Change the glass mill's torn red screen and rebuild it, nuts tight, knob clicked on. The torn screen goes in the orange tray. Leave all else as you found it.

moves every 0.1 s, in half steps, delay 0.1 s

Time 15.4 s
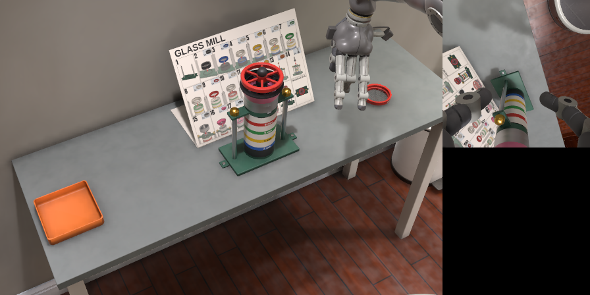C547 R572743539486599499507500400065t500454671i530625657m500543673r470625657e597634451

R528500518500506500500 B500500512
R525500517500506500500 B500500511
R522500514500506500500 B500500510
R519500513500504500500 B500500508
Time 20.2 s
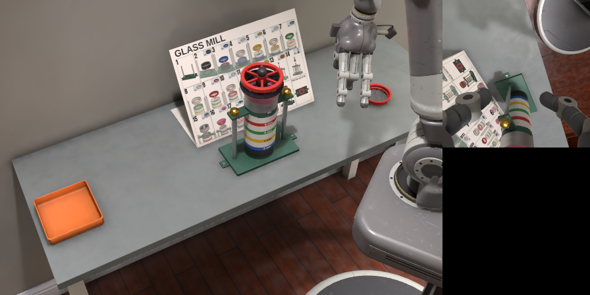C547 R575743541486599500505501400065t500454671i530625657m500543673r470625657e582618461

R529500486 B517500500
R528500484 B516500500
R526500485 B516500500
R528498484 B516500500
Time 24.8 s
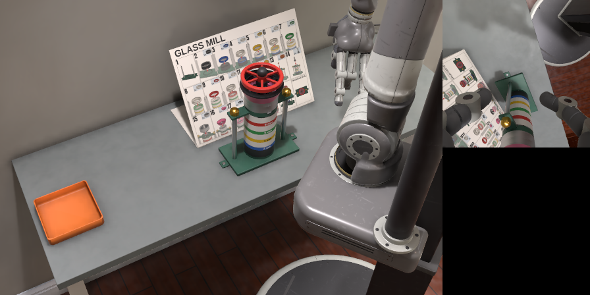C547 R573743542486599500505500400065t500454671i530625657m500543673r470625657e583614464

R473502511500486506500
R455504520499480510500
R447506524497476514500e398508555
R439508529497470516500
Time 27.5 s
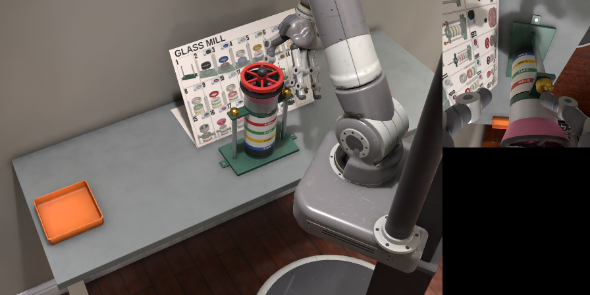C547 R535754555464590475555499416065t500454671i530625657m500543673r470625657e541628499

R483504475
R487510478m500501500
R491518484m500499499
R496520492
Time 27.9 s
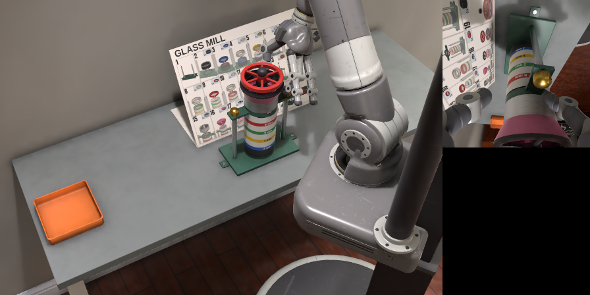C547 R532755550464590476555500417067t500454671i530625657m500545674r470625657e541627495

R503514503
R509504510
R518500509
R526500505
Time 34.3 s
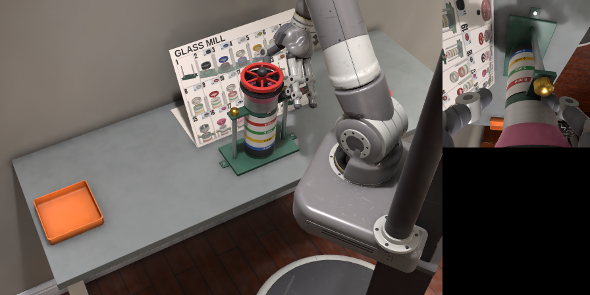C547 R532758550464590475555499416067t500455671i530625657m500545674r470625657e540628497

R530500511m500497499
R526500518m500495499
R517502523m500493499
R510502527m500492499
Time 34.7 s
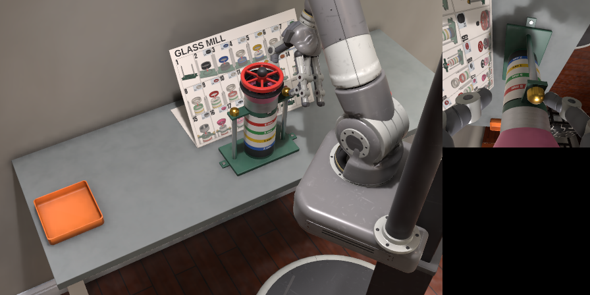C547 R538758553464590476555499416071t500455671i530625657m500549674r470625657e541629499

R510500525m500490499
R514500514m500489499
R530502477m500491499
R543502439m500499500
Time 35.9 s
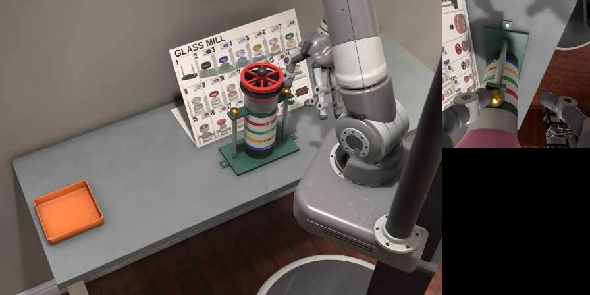C547 R547758540463590477554500416067t500453671i530625657m500543674r470625657e548624493

R478504479t500503501
R483504477t500505500
R485502482t500507500
R485500495
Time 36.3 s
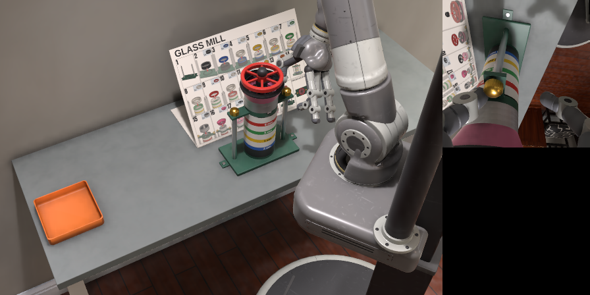C547 R542758537463590476555500416070t500450672i530625657m500543674r470625657e548623490

R480500525t500508499
R473500552
R459498560t500500499
R453496553t500498500
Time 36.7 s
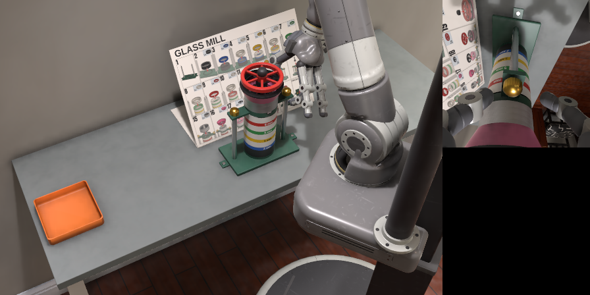C547 R537758544464590476555499417063t500457671i530625657m500543674r470625657e544625493

R475498536t500497500
R500500519
R518500509
R528500506
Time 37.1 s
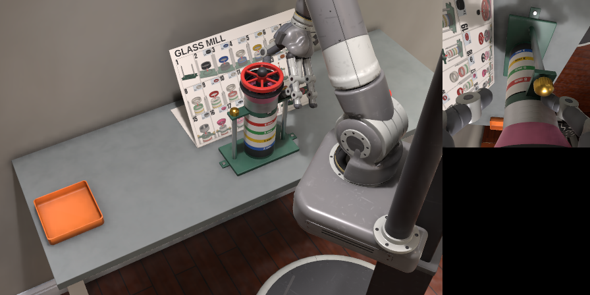C547 R532758550464590475555499416067t500455671i530625657m500545674r470625657e539628497

R530500511m500497499
R526500518m500495499
R517500523m500493499
R510500527m500491499
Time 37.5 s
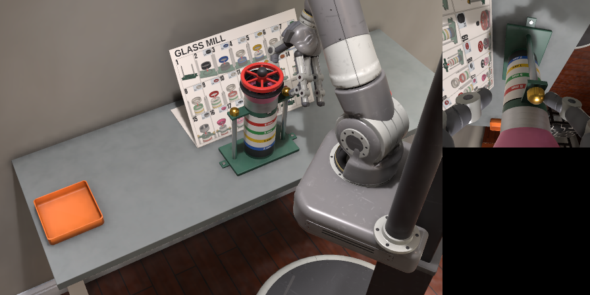C547 R538758553464590476555499416071t500455671i530625657m500549674r470625657e541629499

R510500525m500490499
R514502514m500489499
R530502477m500490499
R545502440m500497500
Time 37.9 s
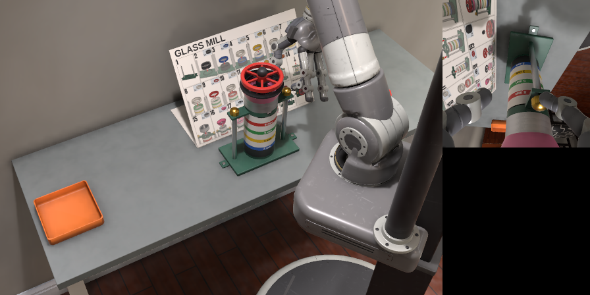C547 R541758556464590475555499417063t500454671i530625657m500540673r470625657e541631503

R548500424m500503500e541468462
R540500429m500505500
R518500455
R493500478
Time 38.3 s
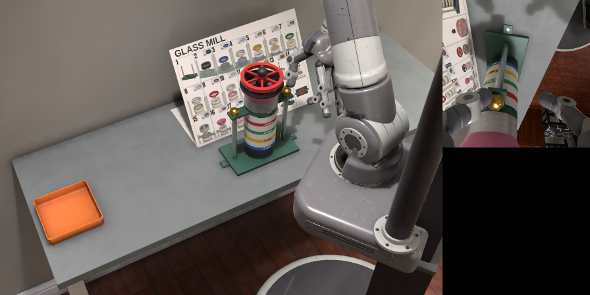C547 R550758541463590476555500416064t500455671i530625657m500542673r470625657e549625496

R479500494
R473500499m500501501
R469502491
R469504485t500500501
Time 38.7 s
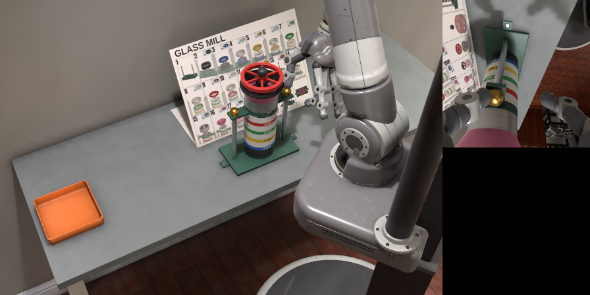C547 R547758540463590477554500416067t500453671i530625657m500544673r470625657e549623493

R476504479
R483504475t500504501
R485502482t500506500
R484502496t500508500
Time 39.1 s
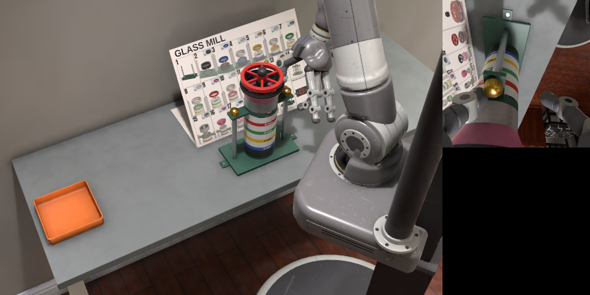C547 R542758537463590476555500416072t500449672i530625657m500544674r470625657e549622490

R480502525
R477500547t500505499
R483500536t500500499
hold
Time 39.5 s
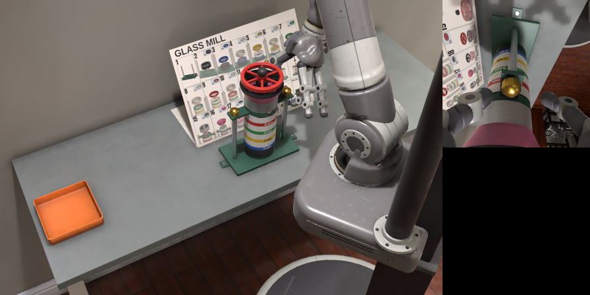C547 R538758543464590476555499417064t500457672i530625657m500544674r470625657e545624493

Rt500497500
Rt500498500
R496500505
R477498524
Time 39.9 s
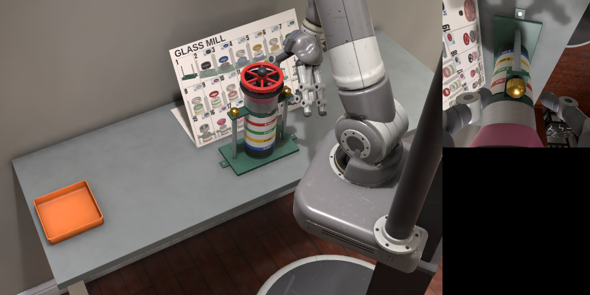C547 R537758543464590476555500416066t500455671i530625657m500544674r470625657e544625493

R460496541
R474498537
R499498521
R519498507
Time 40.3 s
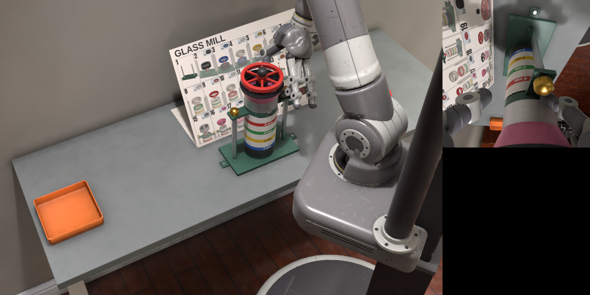C547 R532758550464590475555499417067t500454671i530625657m500545674r470625657e540628496

R526500505m500498499
R530500511m500497499
R527500518m500495499
R517500525m500493499
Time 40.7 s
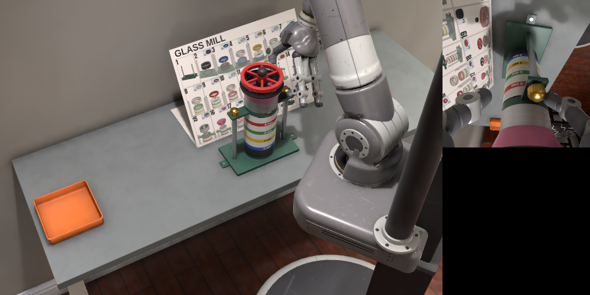C547 R537757551464590476555499416071t500454671i530625657m500549674r470625657e542628498

R510502527m500492499
R511502523m500490499
R516500514m500489499
R530502477m500491499
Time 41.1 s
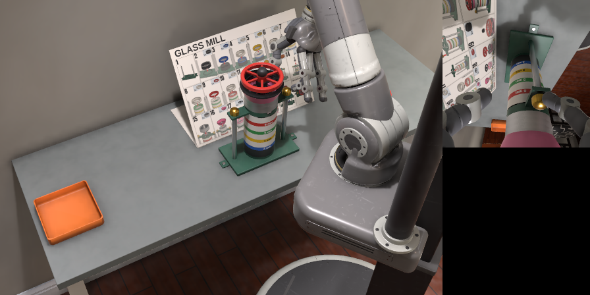C547 R540757556464590476555499417067t500454671i530625657m500544673r470625657e541630502

R543504439m500499500
R548502424m500503500
R542498430m500505501
R516498455
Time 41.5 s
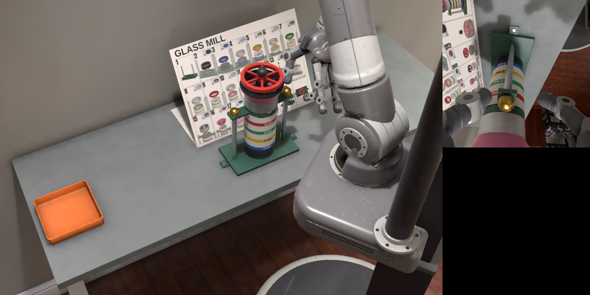C547 R549758544463590476555500416063t500455671i530625657m500541673r470625657e547626498

R492500480
R480502495
R473500499
R469500491
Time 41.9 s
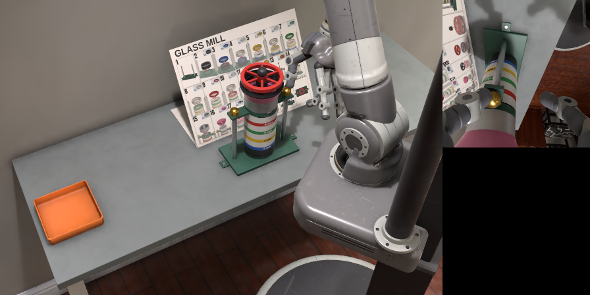C547 R548758540463590477554500416066t500454671i530625657m500543674r470625657e549623493

R469502485
R478504479
R485504478t500505501
R485502482t500506500
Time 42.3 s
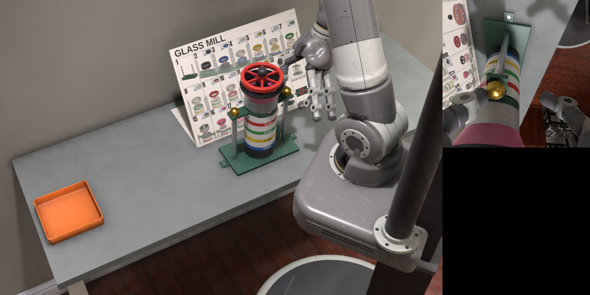C547 R543758538463590477555500416070t500450671i530625657m500543674r470625657e548623491

R485502495t500507500
R480502525t500507499
R473502552
R459500560t500501500
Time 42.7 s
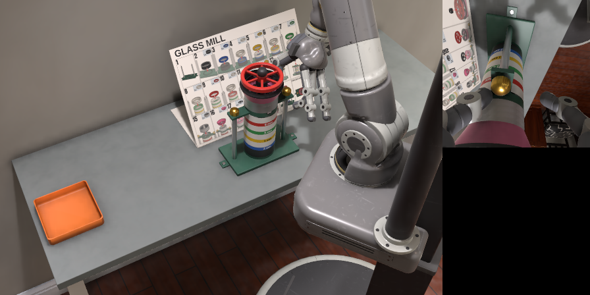C547 R539758540464590476555500417064t500456671i530625657m500543674r470625657e547623491

R453496553t500498500
R475494536
R501498520
R518500509
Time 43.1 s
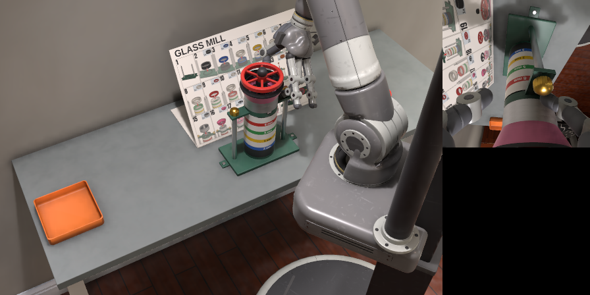C547 R532757550464590475555499417066t500455671i530625657m500544674r470625657e540628496

R526500505
R530500511m500497499
R527500518m500495499
R517500525m500493499
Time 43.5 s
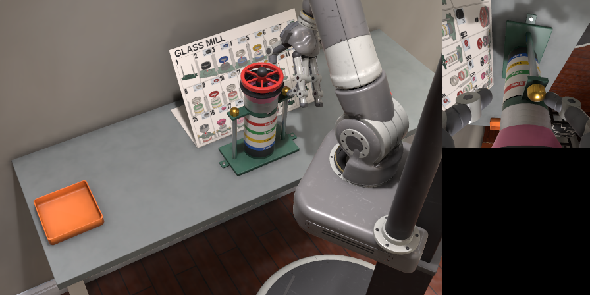C547 R537757551464590476555499416071t500455671i530625657m500549674r470625657e541628498

R510500527m500492499
R509500522m500490499
R515502512m500489499
R530504477m500490499
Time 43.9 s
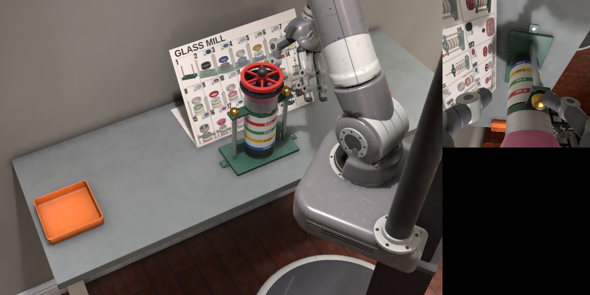C547 R540757556464590476555499417067t500454671i530625657m500545674r470625657e541630502

R543504439m500498500
R548500426m500503500
R542498430m500505501
R516498455
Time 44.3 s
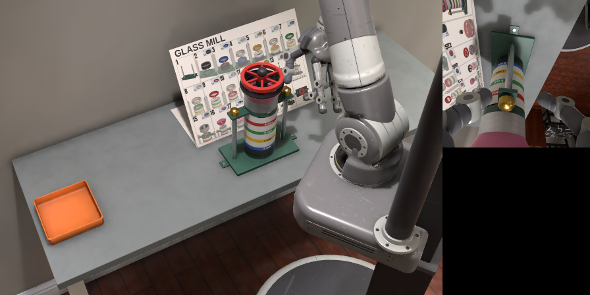C547 R549758544463590476555500416062t500455671i530625657m500540673r470625657e546626498

R493500478
R480500495m500501500
R473500499
R469502491
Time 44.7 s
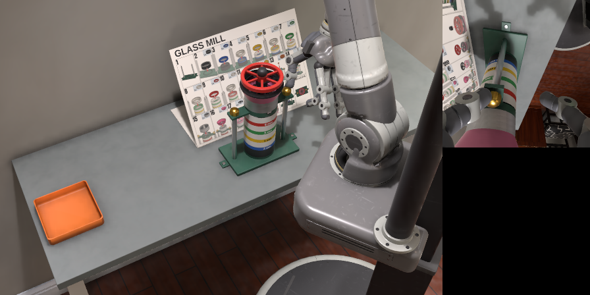C547 R548757540463590477554500416066t500454671i530625657m500543674r470625657e549623493

R471502485
R478504479t500503500
R483504477t500505500
R485502482t500506500
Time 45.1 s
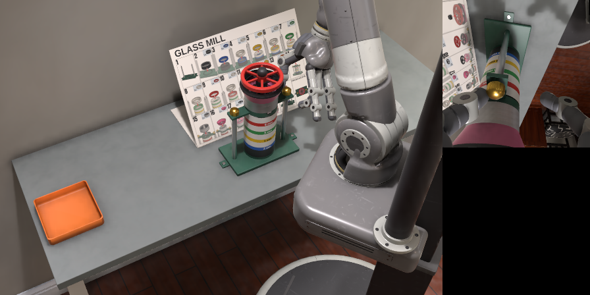C547 R543758538463590477555500416070t500450672i530625657m500543674r470625657e548623491

R485502495t500507500
R480502525t500507500
R477502547
R483502536t500500499
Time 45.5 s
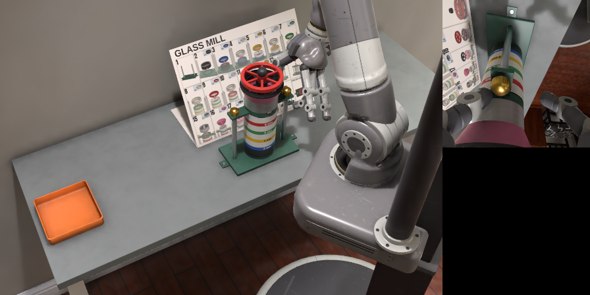C547 R539758540464590476555500417064t500456672i530625657m500543674r470625657e547623490

Rt500498500
hold
hold
R476498525t500499500
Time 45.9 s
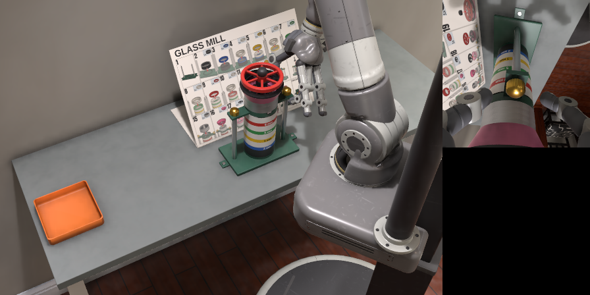C547 R538758543464590476555500417065t500455672i530625657m500543674r470625657e544625493

R458494547
R471496539
R500498519
R519498507
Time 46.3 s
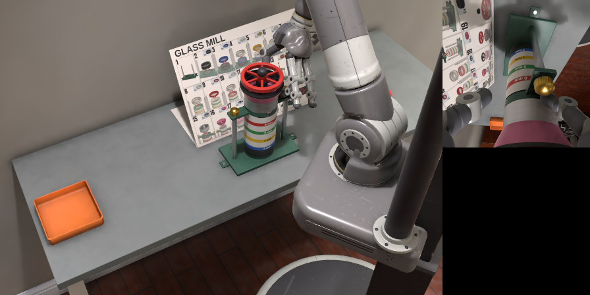C547 R532757550464590475555499417067t500454672i530625657m500544674r470625657e540628496

R528500506
R530502511m500497499
R527500518
R517500525m500493499
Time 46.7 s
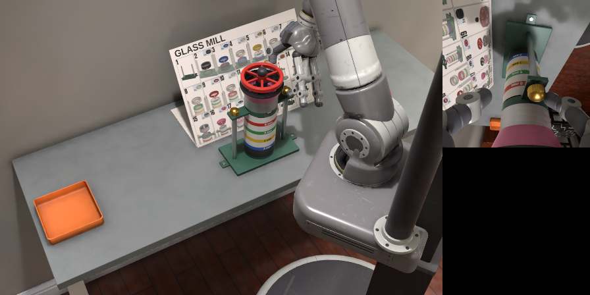C547 R537757551464590476555499416071t500454672i530625657m500549674r470625657e541628498

R510502527m500492499
R509502522m500490499
R515500512m500490499
R530504477m500490499
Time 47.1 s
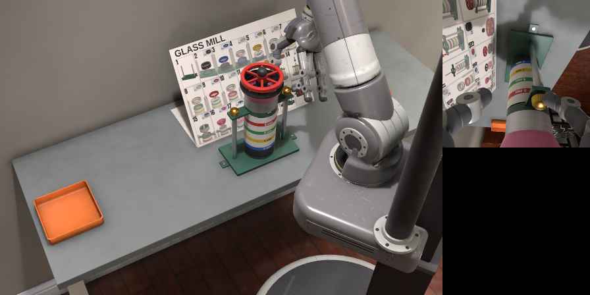C547 R540757556464590475555499417067t500454672i530625657m500545673r470625657e541630502

R544506441m500498500
R548500426m500503501
R540496429
R517498453m500504500
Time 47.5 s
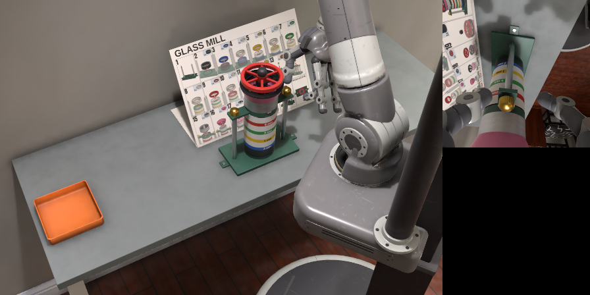C547 R549758544463590476555500416063t500455671i530625657m500541673r470625657e546626498

R493500478m500502500
R480500495
R473500499
R469502493
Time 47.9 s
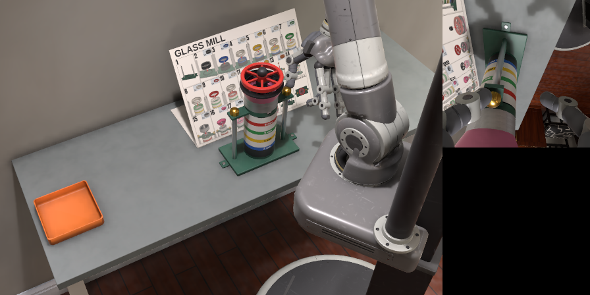C547 R548757540463590477554500416066t500454671i530625657m500543674r470625657e549623493

R469504485
R476504477
R483502475t500505500
R487502483t500506500
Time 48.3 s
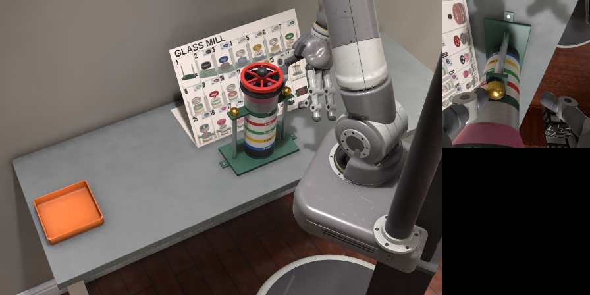C547 R543757538463590477555500416070t500450672i530625657m500543674r470625657e548623490

R485502499t500507500
R480502527t500506499
R473502552
R460500558t500499500
